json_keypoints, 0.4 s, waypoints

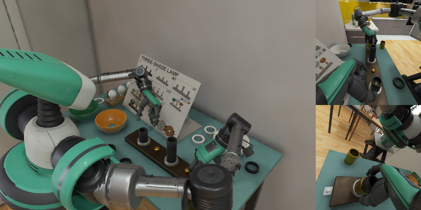R 415 -323 84, 0 0 -100, -87 49 0, 64, tips 15 7 125, 24 86 125, 6 86 126, -10 40 62, -22 40 56. L 445 19 122, -59 -16 -79, -26 97 0, 45, tips 15 -6 124, 15 -87 126, 6 -44 74, -10 -40 66, -21 -39 60. Base. Camera -140 -652 823, 57 59 -57, 71 -70 -1
{"right": {"points": [415.8, -323.1, 204.1, 452.2, -343.7, 84.0, 378.7, -302.1, 84.3], "thumb": [15.2, 6.7, 124.8], "index": [24.0, 85.8, 125.4], "middle": [6.2, 86.5, 125.6], "ring": [-10.1, 40.5, 62.3], "little": [-21.6, 39.8, 56.0]}, "left": {"points": [515.5, 37.7, 217.3, 436.3, 50.2, 122.4, 453.0, -12.2, 122.2], "thumb": [15.0, -5.8, 124.1], "index": [15.3, -87.3, 125.6], "middle": [5.9, -43.6, 73.9], "ring": [-9.8, -40.0, 65.9], "little": [-21.2, -38.8, 59.8]}, "base": [0.0, 0.0, 0.000]}

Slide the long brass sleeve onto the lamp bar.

{"right": {"points": [406.2, -326.6, 254.6, 442.6, -347.2, 134.4, 368.9, -305.4, 134.7], "thumb": [15.0, 6.5, 124.8], "index": [23.9, 86.0, 125.4], "middle": [6.2, 86.7, 125.6], "ring": [-10.1, 40.4, 65.6], "little": [-21.7, 39.6, 59.5]}, "left": {"points": [515.5, 37.7, 217.4, 436.3, 50.4, 122.4, 453.0, -12.2, 122.3], "thumb": [15.7, -6.0, 124.2], "index": [15.3, -88.0, 125.6], "middle": [5.9, -43.7, 73.7], "ring": [-9.8, -39.9, 65.7], "little": [-21.0, -39.5, 59.4]}, "base": [0.0, 0.1, 0.000]}
